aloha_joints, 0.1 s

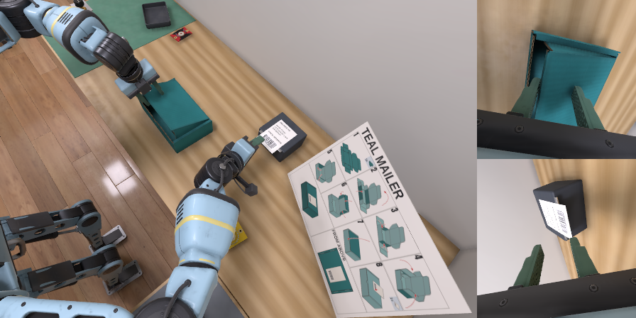R joints 123 48 -109 97 28 -34 -6, 709 -233 134, 85 22 -49, -50 1 -87, 40. L joints 118 30 -89 100 74 -86 -19, 562 119 109, 25 1 -97, 97 1 25, 48. Torso joints 368. Base. Camera 428 -472 769, 30 33 -89, 80 -60 5
[2.055, 0.531, -1.549, 1.742, 1.297, -1.496, -0.338, 0.43, 2.151, 0.835, -1.904, 1.692, 0.487, -0.587, -0.107, 0.36, 0.368, 0.000, 0.000, 0.000]

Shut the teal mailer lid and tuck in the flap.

[2.038, 0.522, -1.536, 1.711, 1.385, -1.533, -0.367, 0.70, 2.155, 0.833, -1.913, 1.679, 0.492, -0.568, -0.130, 0.36, 0.368, 0.000, 0.000, 0.000]
